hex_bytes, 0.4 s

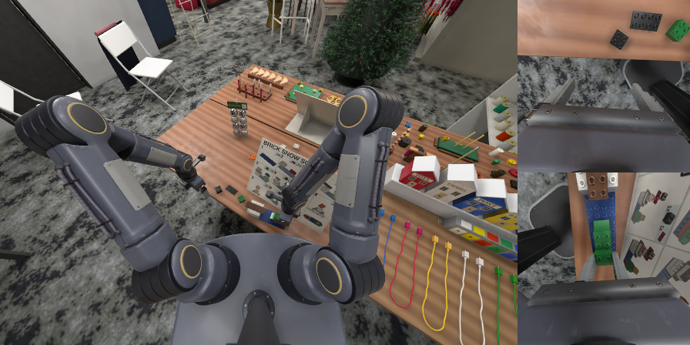R 116 748 235, -1 100 0, 40 0 92, 30. L -282 724 361, 0 100 0, 81 0 -59, 107. Base. Head 0 58. Camera 835, 0 85 53, 100 0 0

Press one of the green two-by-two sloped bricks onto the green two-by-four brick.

8017FD750800800800FF08057FF802800800800081800800800800800
